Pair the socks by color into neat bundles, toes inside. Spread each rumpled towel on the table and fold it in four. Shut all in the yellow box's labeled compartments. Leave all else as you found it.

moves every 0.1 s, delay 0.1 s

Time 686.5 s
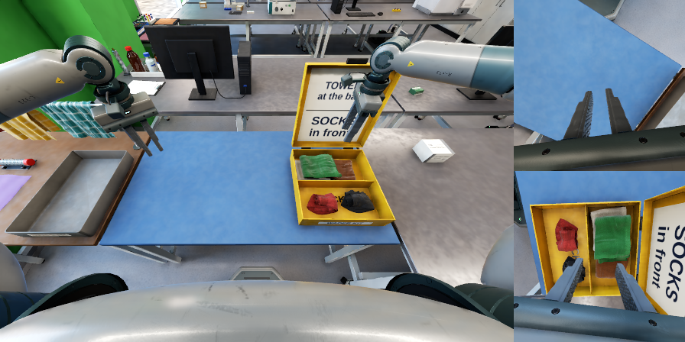C555 R582617372500600501517499598056e636539305 L413610341500600500421500438024e347554289 E500554

R508462505508497500500
R508459507508496499500
R508456511509496499500
R509454514510496499500
R509452518511496499500e502484493
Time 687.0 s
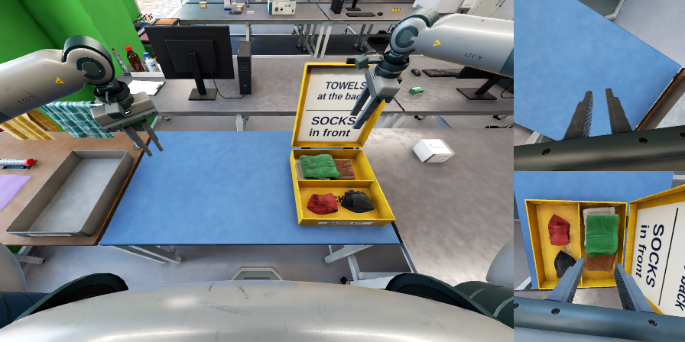C555 R586601376500599512512488599056e639534300 L413609341500600500421500438024e347554289 E500554

R509450521511495499500e500484495
R509449524512495499500e498482496
R510449528513495499500
R509450532513495499500
R509451538513496499500
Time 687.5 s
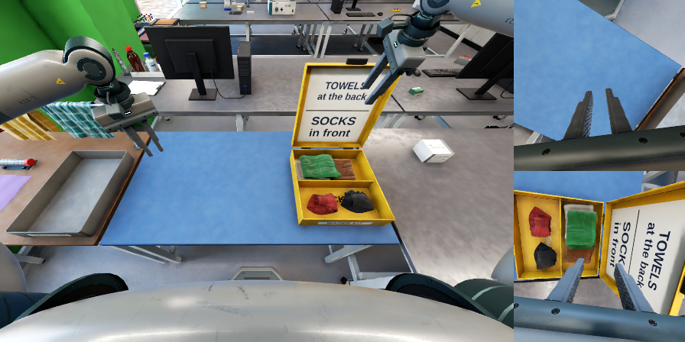C555 R590580386500596529505471596056e639527298 L413610341500600500421500438024e347554289 E500554

R508454544513497498500
R507464548512498498500
R505476548511498499500
R503489545508499499500
R501496543506499500500e479500522
